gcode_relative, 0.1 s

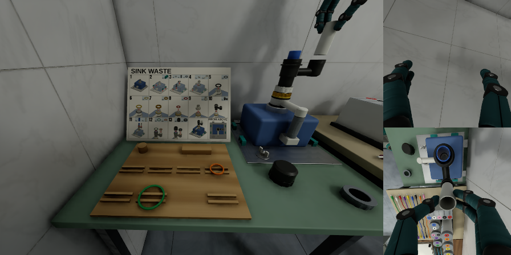R 420 -627 369, -1 -1 -100, 88 -48 0, 23, tips 0 -21 145, 12 19 146, -12 19 146. L 357 34 901, 91 40 -10, 0 -23 -97, 126, tips 0 75 145, 12 -74 147, -12 -74 147. Base. Head -27 29. Camera 186 -42 285, 78 -40 -48, -46 -89 0

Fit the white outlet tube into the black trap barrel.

T1 G91 G1 X0.9 Y-0.5 Z-2.3 A0.0 B0.0 C0.0 S8.4
